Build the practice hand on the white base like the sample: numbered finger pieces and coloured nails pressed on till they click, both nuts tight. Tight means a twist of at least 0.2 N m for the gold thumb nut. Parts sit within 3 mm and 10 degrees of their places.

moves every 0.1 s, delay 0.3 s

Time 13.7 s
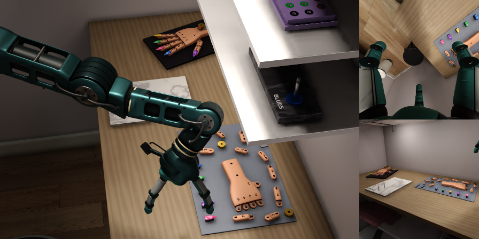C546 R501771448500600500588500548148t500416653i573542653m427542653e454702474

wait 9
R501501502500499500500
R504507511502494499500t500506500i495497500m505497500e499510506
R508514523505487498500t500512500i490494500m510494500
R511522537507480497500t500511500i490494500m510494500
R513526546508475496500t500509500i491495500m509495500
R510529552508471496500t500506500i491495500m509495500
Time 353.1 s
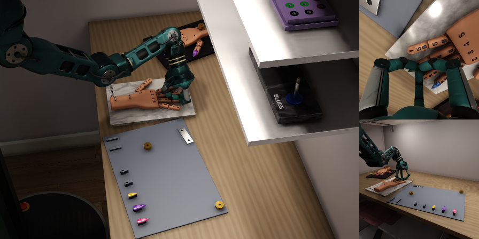C546 R504838601500600498453501588010t500486636i509505635m487508637e441784581

Ri505503502
hold
hold
R498500500
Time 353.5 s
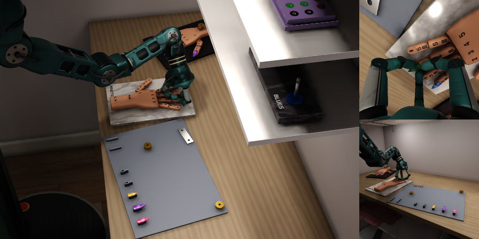C546 R504838601500600498453501588018t500482636i513508635m484509637e441784581

R498499500
R499497500
R500495500i500500501
R500495500i501500500
R501496500
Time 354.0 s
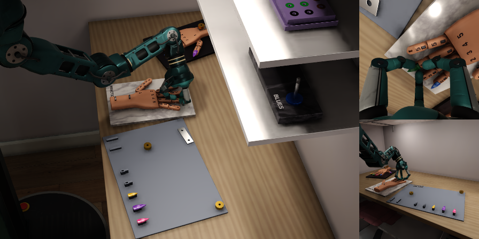C546 R503838601500600498453501588019t500482636i515509636m484509637e441785580

R502498500500499500500
R502499500t500505500i496498500m505497500
R503500500501499500500
R503500500501499500500t500505500i496498500
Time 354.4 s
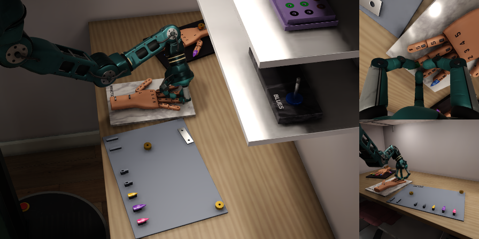C546 R503836601500600498453501588020t500482636i516509636m484509637e441785581

R503500500501498500500t500500499i499500500m501499499
R502500500t500501499i497498498m503498498
Rt500502500i498499500m502499500
Rt500501500i498499499m502499499
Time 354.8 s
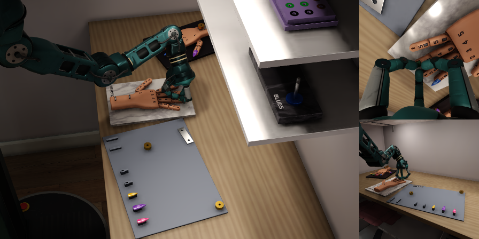C546 R504836601500600499452501587010t500487636i512507636m489507637e441784580

Rt500501500i498499499m502499499
Ri499500500m501500500
R500501500t500501499i498499499m502499499
R499504500t500501501i500500501m499500501
R498506500t500501499i499499499m501499499
R498507500t500501500
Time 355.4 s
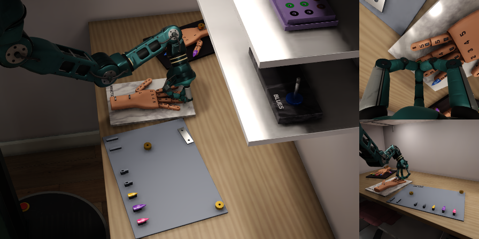C546 R505836601500600500451500587005t500488636i509505635m491505636e442784580

R499507500t500500501i501500501m499501501
R498509499t500499501m499501501
R498511499t500500501i499499500m501500500
R497513499
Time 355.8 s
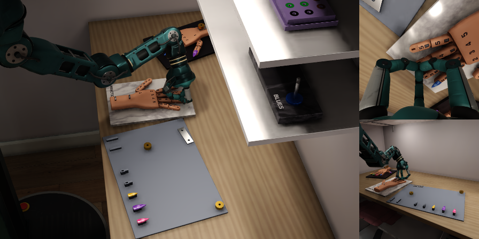C546 R505838601500600500451500587003t500490635i509505635m492504635e441785580

R497515499
R497515499
hold
hold
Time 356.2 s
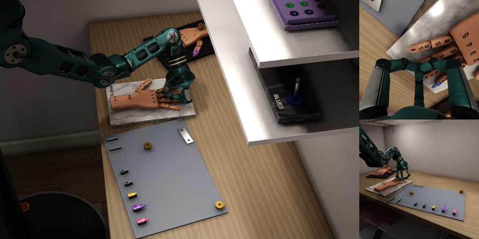C546 R504838601502600500451501587003t500490634i509505634m493504634e441785580

R501500501
R500498501t500500502
R501496500t500497501i502501501m498501501
R499494499t500493502i506504502m493504502
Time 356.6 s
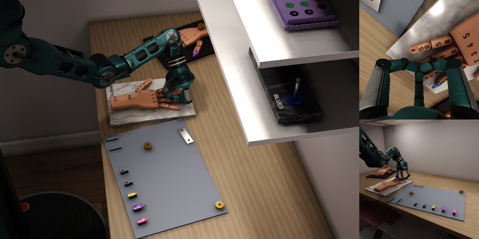C546 R504838601502600500451501587003t500490634i508505634m493504634e441785580

R499495499t500490502i509505502m490506502
Rt500492501i508505501
hold
hold
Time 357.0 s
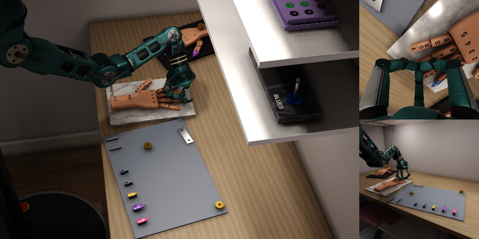C546 R505837601500600500451500587007t500487636i510506635m491505635e441785580

R500499500
R500495500e500495500
R500488500e500488500
R500481500e500481500
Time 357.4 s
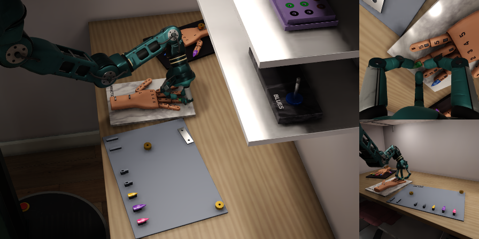C546 R504837601500600500451500587025t500479637i518510636m482510637e441785580

R500476500e500478500
R500474500e501477500
R500475500e500478500
R500478500e500479500
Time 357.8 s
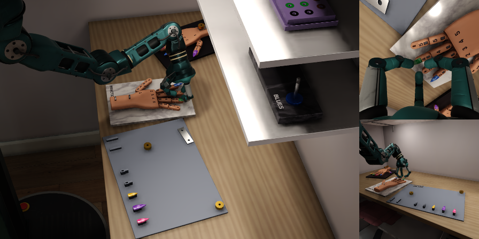C546 R504830601500600500451500587025t500479637i518510636m482510637e441777580

R500480500e500479500
R500480500e500479500
R500480500e500479500
R499482500e500480500
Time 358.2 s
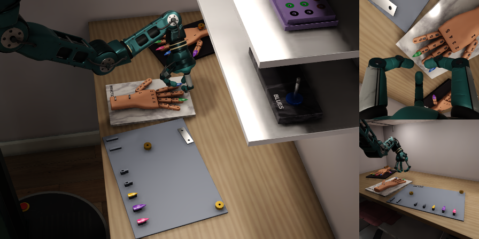C546 R504821601500600500451500587025t500479637i518510636m482510637e441770580

R499487500e500481500
R500494500
hold
hold
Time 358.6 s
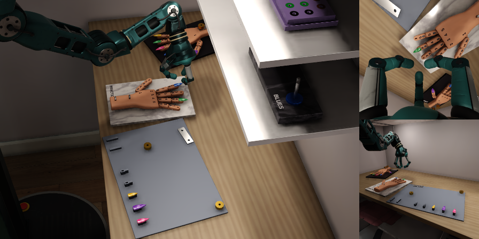C546 R504811601500600500451500587025t500479637i518510636m482510637e441759580

hold
hold
R500500500
hold
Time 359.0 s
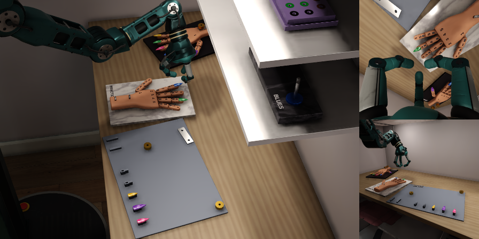C546 R504811601500600500451500587025t500479637i518510636m482510637e441759580

Re500493500
Re500489500
Re499489500
hold
hold
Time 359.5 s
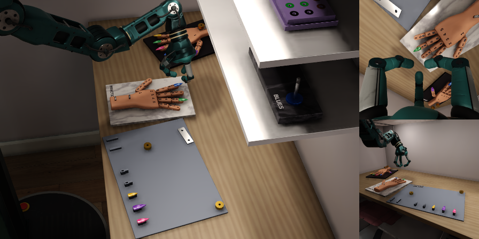C546 R505810601500600500451500587025t500479637i518510636m482510637e441758580

hold
R500499500
hold
hold
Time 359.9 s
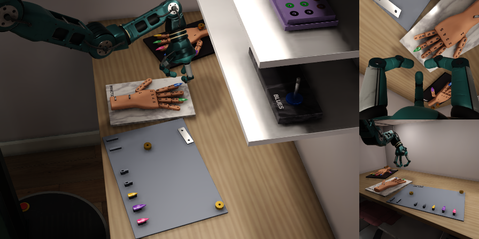C546 R504811601500600500451500587025t500479637i518510636m482510637e441755580

R498499493500506500500
R496500484500514500500
R494500475503521496500
R492500469506526491500
R490500467509528486500
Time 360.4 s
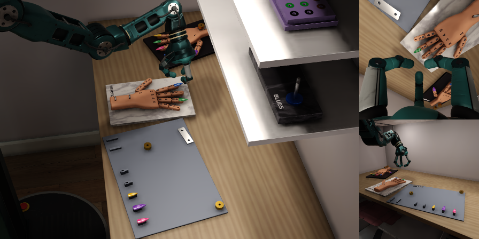C546 R503811598500600500459500591025t500479637i518510636m482510637e441756578

R490500467511528482500
R490501468513527480500
R490501468514527480500
R490500466515527482500
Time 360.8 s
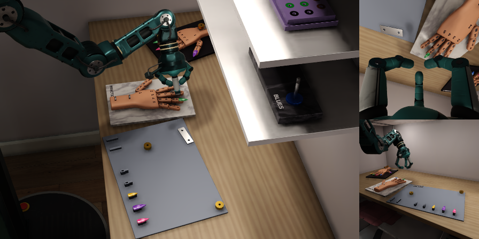C546 R500811585522597509498492600025t500479637i518510636m482510637e431769567

R490500464516528485500
R490501463516530488500
R490501461517530490500
R490501459517530491500
